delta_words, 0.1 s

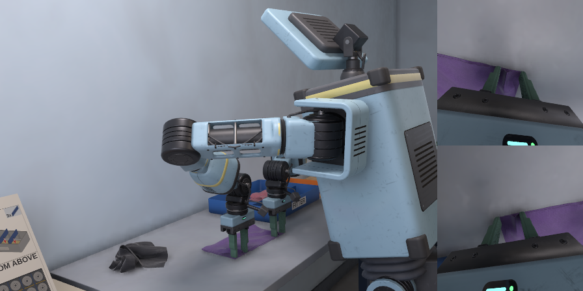R 178 517 1530, 0 100 0, -63 0 -78, 40. L 38 517 1362, 0 100 1, -64 1 -77, 41. Base. Camera 534, -1 14 99, 100 5 0

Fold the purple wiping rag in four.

R right 1 up 2 away 1 tipaway 0 L left 1 up 2 near 1 tipaway 0 B500500500
